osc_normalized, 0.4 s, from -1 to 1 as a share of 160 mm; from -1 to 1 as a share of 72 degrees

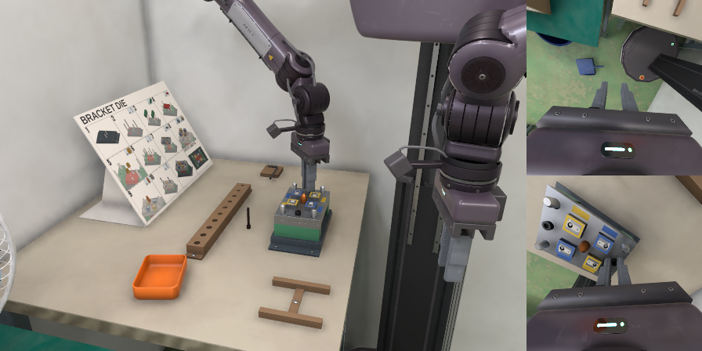R 21 -263 92, -1 0 -100, -52 -86 0, 10. L 299 138 185, 1 0 -100, -86 -50 0, 24. Camera 841 251 531, -72 -57 -39, -62 79 -1

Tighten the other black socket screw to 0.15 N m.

[0.004, 0.004, -0.001, -0.002, 0.000, -0.597, 0.63, 0.000, 0.000, 0.000, 0.000, 0.000, 0.000, 0.56]
